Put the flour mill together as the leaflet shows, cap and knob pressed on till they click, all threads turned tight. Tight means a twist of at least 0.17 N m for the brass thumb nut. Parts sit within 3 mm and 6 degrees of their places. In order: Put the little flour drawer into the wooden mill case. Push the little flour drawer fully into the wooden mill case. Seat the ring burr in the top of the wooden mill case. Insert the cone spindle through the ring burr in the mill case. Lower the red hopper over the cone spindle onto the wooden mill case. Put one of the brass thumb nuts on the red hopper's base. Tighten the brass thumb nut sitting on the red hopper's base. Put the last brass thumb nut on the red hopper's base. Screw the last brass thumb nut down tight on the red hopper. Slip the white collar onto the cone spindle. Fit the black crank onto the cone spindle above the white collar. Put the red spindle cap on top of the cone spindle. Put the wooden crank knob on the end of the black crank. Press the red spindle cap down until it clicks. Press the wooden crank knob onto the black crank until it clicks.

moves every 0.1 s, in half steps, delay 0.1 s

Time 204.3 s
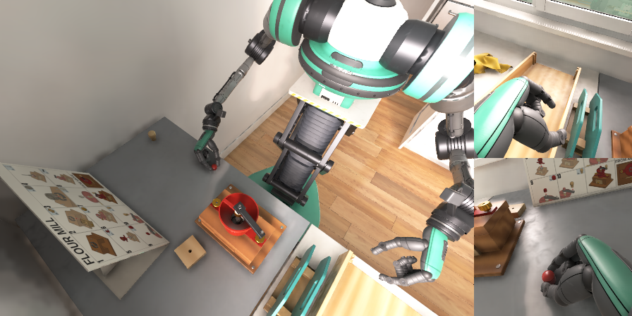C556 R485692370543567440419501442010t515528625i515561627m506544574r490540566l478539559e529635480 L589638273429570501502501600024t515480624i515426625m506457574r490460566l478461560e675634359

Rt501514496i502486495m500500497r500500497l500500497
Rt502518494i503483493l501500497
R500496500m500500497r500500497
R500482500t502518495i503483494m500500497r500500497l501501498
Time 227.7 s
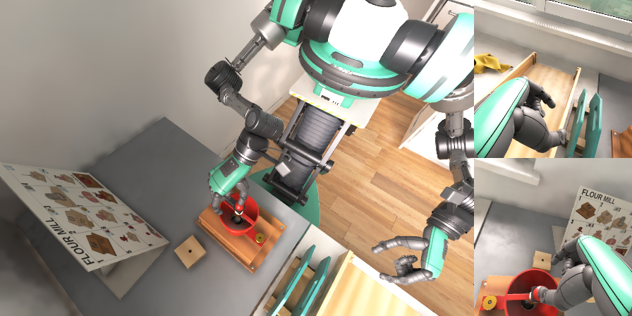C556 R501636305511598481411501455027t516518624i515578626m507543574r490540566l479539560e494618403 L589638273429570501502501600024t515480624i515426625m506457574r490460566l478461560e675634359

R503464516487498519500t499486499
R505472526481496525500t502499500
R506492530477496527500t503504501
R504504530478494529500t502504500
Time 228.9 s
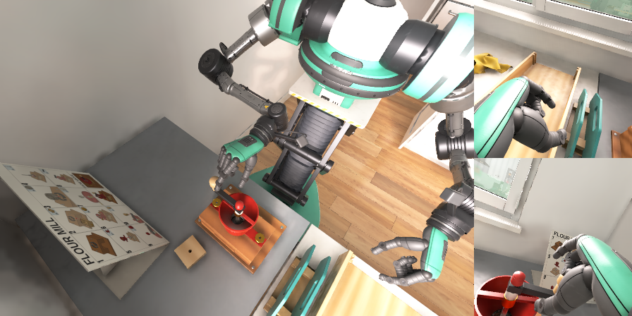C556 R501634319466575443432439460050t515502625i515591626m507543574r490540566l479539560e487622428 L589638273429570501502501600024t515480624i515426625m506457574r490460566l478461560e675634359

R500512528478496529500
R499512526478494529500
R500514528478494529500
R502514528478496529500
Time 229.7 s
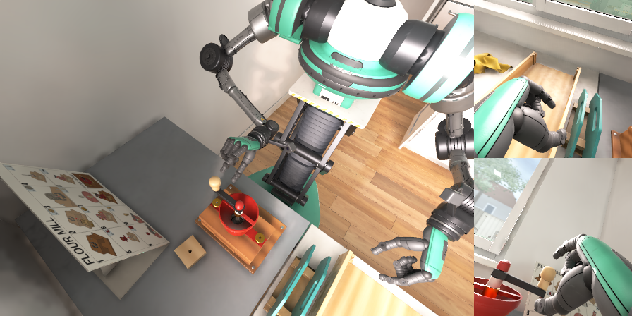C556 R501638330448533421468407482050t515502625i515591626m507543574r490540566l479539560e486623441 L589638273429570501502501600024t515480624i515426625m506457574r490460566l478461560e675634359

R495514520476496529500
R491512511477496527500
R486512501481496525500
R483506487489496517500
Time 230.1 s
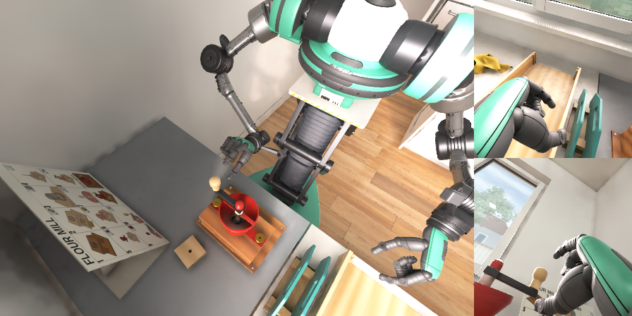C556 R500640334447507416489401498050t515502625i515591626m507543574r490540566l479539560e487624440 L589638273429570501502501600024t515480624i515426625m506457574r490460566l478461560e675634359

R483502477
R489498481
hold
R498500500
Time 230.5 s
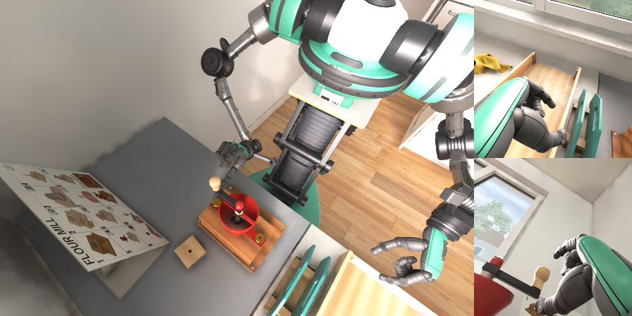C556 R497641331448499414496400503050t515502625i515591626m507543574r490540566l479539560e488625437 L589638273429570501502501600024t515480624i515426625m506457574r490460566l478461560e675634359

hold
R498500500
R495498490500502500500
R491498480
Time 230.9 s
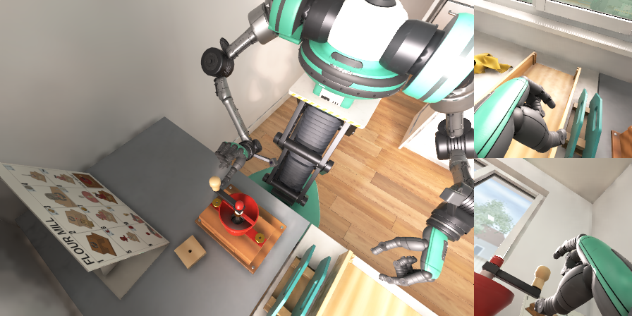C556 R496641331448500414496400503050t515502625i515591626m507543574r490540566l479539560e488625437 L589638273429570501502501600024t515480624i515426625m506457574r490460566l478461560e675634359

R487498475
R485498475
R487500477
R489500481
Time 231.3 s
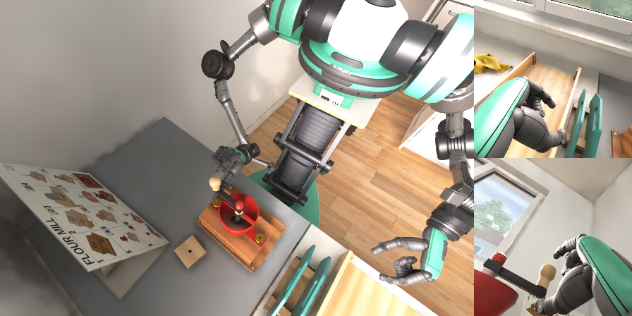C556 R494641326448499415496400503050t515502625i515591626m507543574r490540566l479539560e488625434 L589638273429570501502501600024t515480624i515426625m506457574r490460566l478461560e675634359

hold
R498498498
hold
R500500500
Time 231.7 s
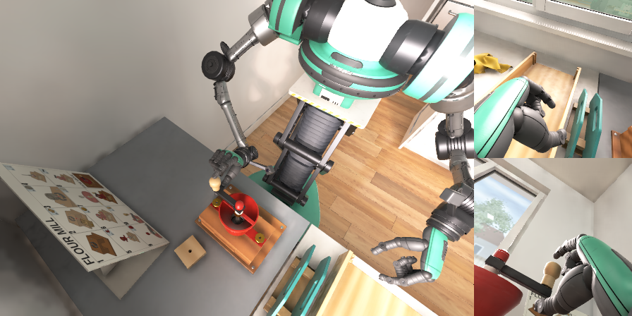C556 R492641323448499415496400503050t515502625i515591626m507543574r490540566l479539560e489626432 L589638273429570501502501600024t515480624i515426625m506457574r490460566l478461560e675634359

Rt500502500i500499500
R500500500t500507500i500493500
Rt500511500i500490500
Rt500511500i500490500
Rt500510500i500490500
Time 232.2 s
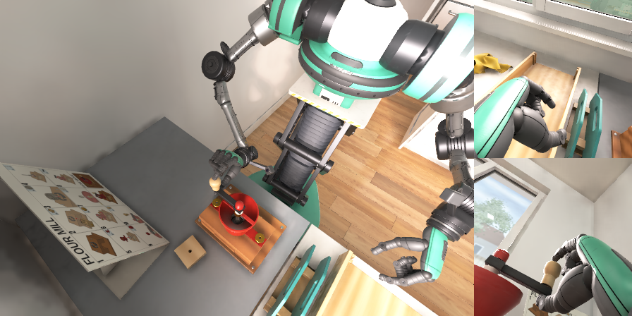C556 R492641323448499415496400503038t515510625i515583626m507543574r490540566l479539560e489626432 L589638273429570501502501600024t515480624i515426625m506457574r490460566l478461560e675634359

Rt500499500i500500499
Rt501509499i501490499m500500499r500500499l500500499
Rt502525496i503475495m500500497r500500497l501500497
Rt504541489i505461489
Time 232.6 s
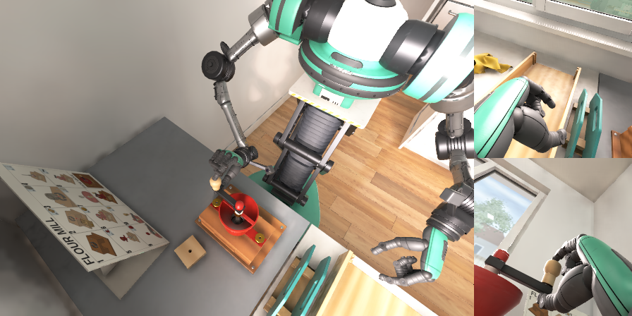C556 R492641323448499415496400503035t515512625i515580625m507543573r490540565l479539559e489626432 L589638273429570501502501600024t515480624i515426625m506457574r490460566l478461560e675634359

Rt504543488i505459487m500500497r500500497l501501497
Rt504545485i504457484m500500497r500500497l501500497
Ri504457484m500500497l500500498
Rm500500497r500500497l500500498
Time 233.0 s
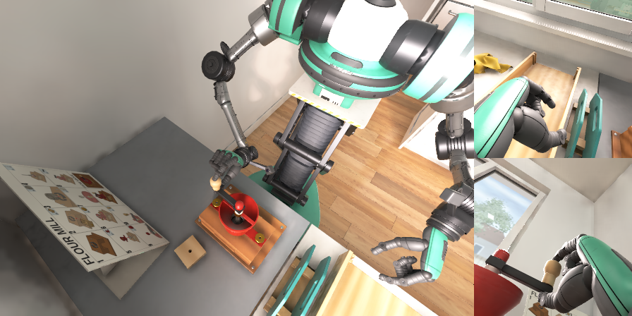C556 R492641323448500415496400503032t514514624i515579625m507543569r490540561l479539555e489626432 L589638273429570501502501600024t515480624i515426625m506457574r490460566l478461560e675634359

Rm500500497r500501497l500500498
Rt505543486i505456484m500500497l500501498
Rm500500497r500501498l500501498
Rr500501498
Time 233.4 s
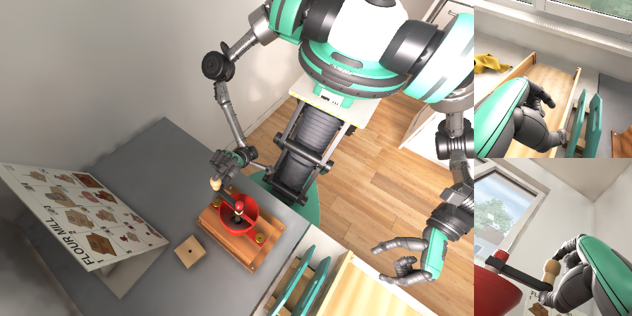C556 R492641323448500415496400503032t514514624i514579625m507543565r490541558l479540553e489626432 L589638273429570501502501600024t515480624i515426625m506457574r490460566l478461560e675634359

Rt505544485m500501498l500501499
Rr500501499l500501499
Rm500501499r500501499l500501499
Rr499502499
hold
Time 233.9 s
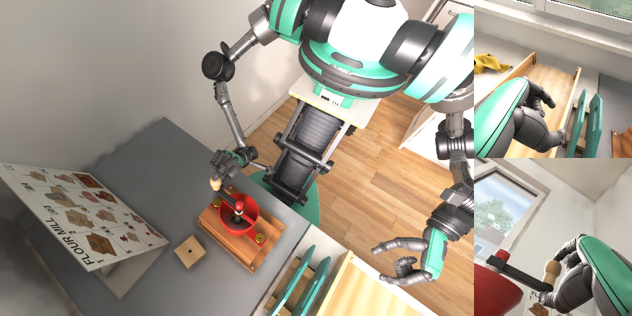C556 R493641323448500415497400502033t514514624i513579625m507545563r490543556l478542551e489626432 L589638273429570501502501600024t515480624i515426625m506457574r490460566l478461560e675634359

hold
hold
hold
hold
hold
hold
hold
hold
hold
Rt505544485
hold
hold
hold
hold
hold
Rt504544485
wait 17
Rt502532492i505468492
Rt501510499i502490499
Rt500499500i500501500
Ri499502500
Rt500499500i499502500
Rt500499500i500502500
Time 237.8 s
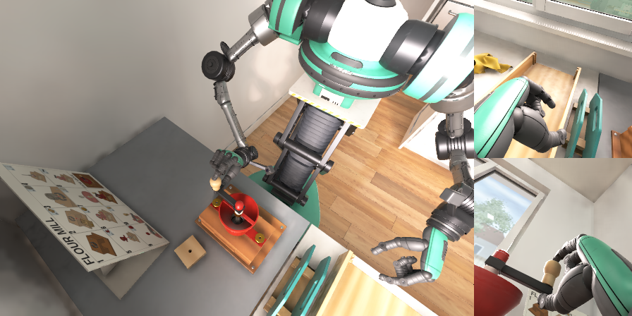C556 R492641323448499415496400503037t514511624i513581625m507545563r489543556l478542551e489626432 L589638273429570501502501600024t515480624i515426625m506457574r490460566l478461560e675634359

Rt500494500i500506500m500499502r500499502l500499501
Rt501491499i501510500m500499506r500498504l500499504
Rt501494500i501508500m500498507r501497505l500499503
Rt501498500i501502500m500500506r500499506l501499505
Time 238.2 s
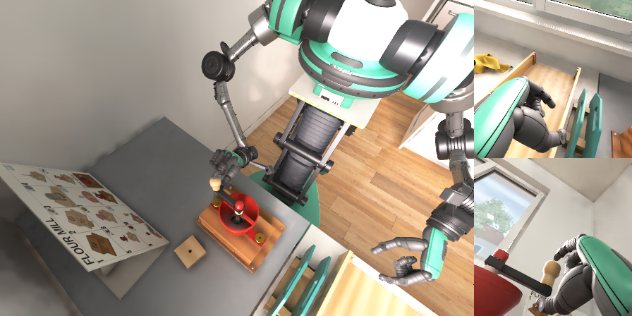C556 R492641323448499415496400503047t514504624i514589625m507543567r490541559l478541553e489626432 L589638273429570501502501600024t515480624i515426625m506457574r490460566l478461560e675634359

R502500504i501499500m499500505r500500504l501500503
R511500515m499501504r500500504l500500503
R520498533t500501500l500500502
R527494553r500500502
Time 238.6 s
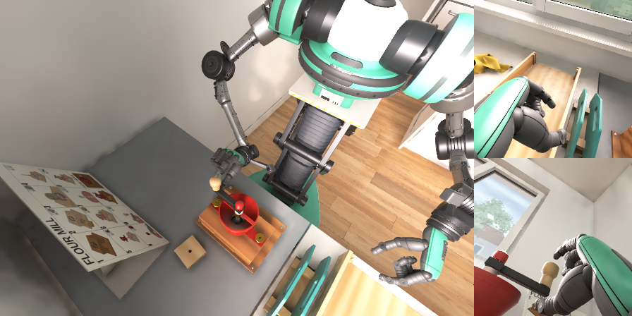C556 R494641326448500415496400503048t515503624i515590625m506543573r490540564l478540557e489626433 L589638273429570501502501600024t515480624i515426625m506457574r490460566l478461560e675634359

R530488568500500502500r500500501e486486543
R528482579t500501500l501500501e483478551
R522478579
R518482563l501499501
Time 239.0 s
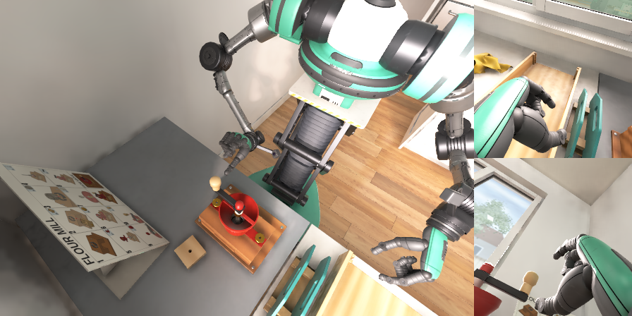C556 R500638341448500415497400502048t515504624i515590625m506544574r490540566l479540559e486623442 L589638273429570501502501600024t515480624i515426625m506457574r490460566l478461560e675634359

R512488541
R507494520
hold
hold
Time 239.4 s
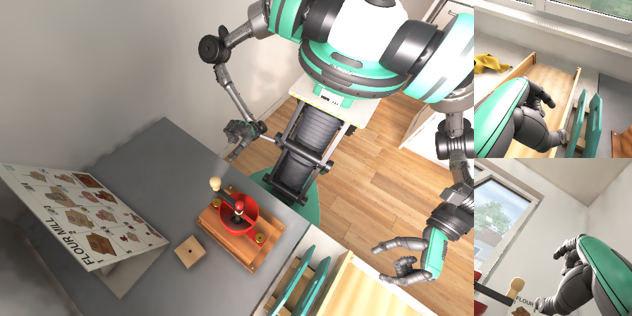C556 R502636349448499415497400503047t515504624i515590625m506544574r490540566l479539559e485620449 L589638273429570501502501600024t515480624i515426625m506457574r490460566l478461560e675634359

hold
hold
hold
hold
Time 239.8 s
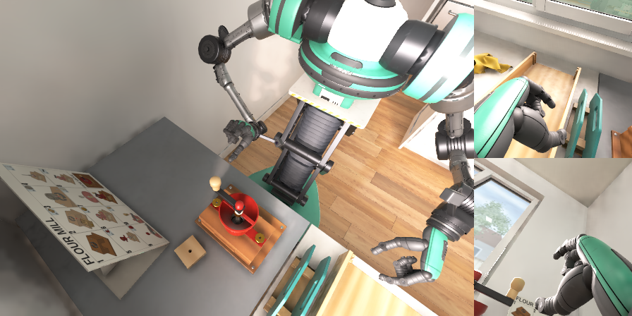C556 R502636348448499415497400503047t515504624i515590625m506544574r490540566l479539559e485620449 L589638273429570501502501600024t515480624i515426625m506457574r490460566l478461560e675634359

hold
hold
hold
hold
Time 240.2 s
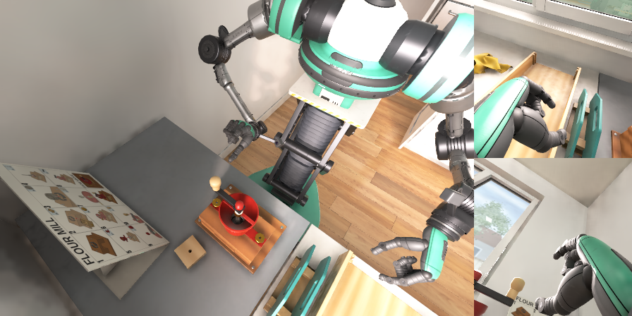C556 R502636348448499415497400503047t515504624i515590625m506544574r490540566l479539559e485620449 L589638273429570501502501600024t515480624i515426625m506457574r490460566l478461560e675634359

done
